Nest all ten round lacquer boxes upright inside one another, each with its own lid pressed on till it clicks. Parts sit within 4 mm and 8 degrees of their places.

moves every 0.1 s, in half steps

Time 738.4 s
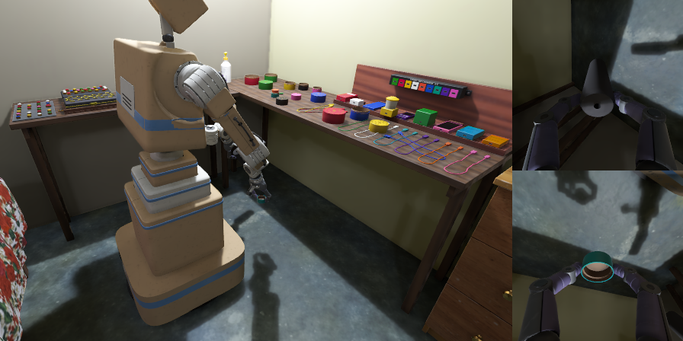C529 R507701539520594528418500557043t500470646i500529647e494605471 L473671606530579554449561439043t500530646i500471646e395616569

R498458499e490458505 L498456499e501458498
R498458499e491456506 L498456499e501458498
R498458499e491456506 L500458500e502458497
R498456499e492458505 L501456498e502458497
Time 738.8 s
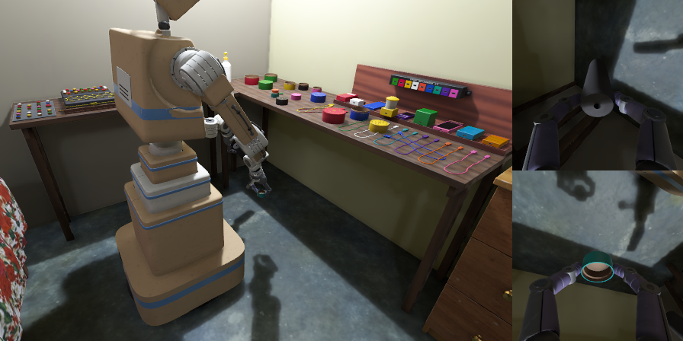C529 R507693539520594529418500557043t500470646i500529647e493595471 L473662606530579554449561439043t500530646i500471646e395607569

R498456499e492458505 L499456497e501458498
R501454498e493456503 L498454499e500458500
R500456500e492458505 L497456501e501458498
R498458499e492458505 L498456499e501458498
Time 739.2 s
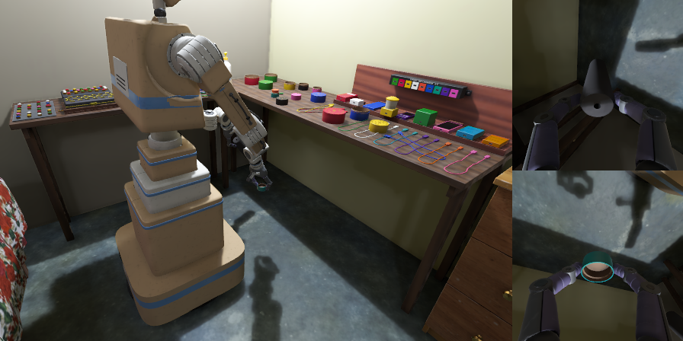C529 R507683539520594529418500557043t500470646i500529647e491586471 L473653606530579554449561439043t500530646i500471646e395597568

R498460499e492458505 L498458499e501460498
R498458499e492458505 L498458499e501458498
R498458499e491456506 L498458499e501458498
R498454499e495456504 L498452499e501456498
